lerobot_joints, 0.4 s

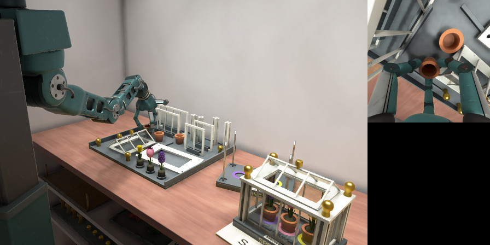R joints -1 57 50 -14 -64 -161, 733 -14 64, 8 -3 -100, -95 29 -9, 40, tips 0 -27 152, 25 15 152, -25 14 152. Torso joints 585. Base. Camera -523 -533 573, 91 25 -34, 27 -96 2
{"j1.pos": -1.3, "j2.pos": 57.3, "j3.pos": 49.7, "j4.pos": -14.1, "j5.pos": -64.2, "j6.pos": -161.0, "grip.pos": 27, "thumb_x.pos": 0.0, "thumb_y.pos": -26.9, "thumb_z.pos": 152.1, "index_x.pos": 25.4, "index_y.pos": 14.6, "index_z.pos": 152.0, "middle_x.pos": -24.9, "middle_y.pos": 14.4, "middle_z.pos": 152.0, "t1.pos": 585.2, "forward.pos": 0.0, "left.pos": 0.0, "turn_left.pos": 0.0}

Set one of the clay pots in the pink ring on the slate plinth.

{"j1.pos": 2.8, "j2.pos": 56.7, "j3.pos": 65.2, "j4.pos": -12.9, "j5.pos": -78.3, "j6.pos": -163.9, "grip.pos": 17, "thumb_x.pos": 0.0, "thumb_y.pos": -18.5, "thumb_z.pos": 149.3, "index_x.pos": 14.8, "index_y.pos": 8.5, "index_z.pos": 148.3, "middle_x.pos": -15.4, "middle_y.pos": 8.7, "middle_z.pos": 148.5, "t1.pos": 585.2, "forward.pos": 0.0, "left.pos": 0.0, "turn_left.pos": 0.0}
